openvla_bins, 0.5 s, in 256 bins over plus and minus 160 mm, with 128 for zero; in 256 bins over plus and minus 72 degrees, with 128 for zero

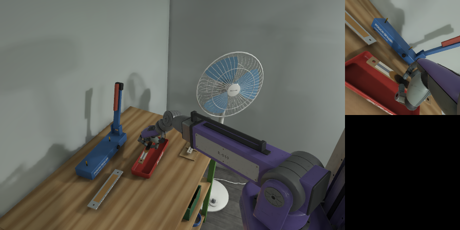R -109 151 1202, 0 76 65, -94 -23 26, 0, tips 17 33 104, 18 63 104, 7 33 70, -8 29 64, -17 31 57. Base. Camera 860, 4 -83 -56

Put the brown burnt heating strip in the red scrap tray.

128 143 138 128 128 128 0 128 128 128 128 128 128 128 128 128 128 128 128 128 128 128 128 128 128
